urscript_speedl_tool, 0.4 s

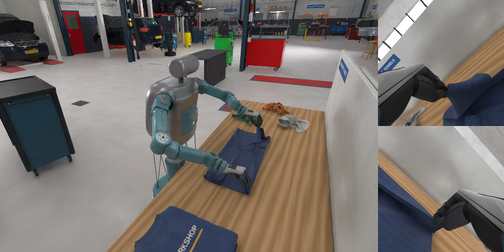R 279 769 839, 51 82 -26, 73 -57 -39, 0, tips 14 37 125, 22 49 125, 6 50 125. L 465 680 1310, 41 89 -21, -79 46 41, 0, tips 12 -44 124, 22 -50 126, 4 -47 123. Base. Camera 1623, -1 45 89, 100 3 0

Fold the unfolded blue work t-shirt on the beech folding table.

speedl(in_tool([-0.003, -0.030, -0.003, -0.19, 0.00, 0.00]), a=5) # right
rq_move(254) # right
set_thumb([0.000, 0.000, 0.000]) # right
set_index([0.000, 0.000, 0.000]) # right
set_middle([0.000, 0.000, 0.000]) # right
speedl(in_tool([-0.002, 0.138, 0.033, 0.18, 0.02, -0.01]), a=5) # left
rq_move(255) # left
set_thumb([0.000, 0.000, 0.000]) # left
set_index([0.000, 0.000, 0.000]) # left
set_middle([0.000, 0.000, 0.000]) # left
set_base([0.000, 0.000, 0.000])
